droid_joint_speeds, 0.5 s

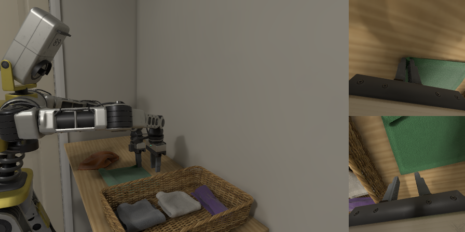R joints 95 22 -110 72 -80 75 -137, 535 -121 88, 1 -1 -100, -9 100 -1, 38. L joints 76 25 -92 73 87 -69 -128, 522 89 15, 2 -20 -98, 8 -98 21, 8. Torso joints 446. Base. Camera 181 -1028 532, 43 88 -21, 90 -43 4

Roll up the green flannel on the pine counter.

[0.00, 0.00, 0.00, 0.00, 0.00, 0.00, 0.00, 0.65, 0.01, 0.01, 0.00, 0.01, 0.00, -0.01, 0.00, 0.93, 0.000, 0.000, 0.000, 0.000]
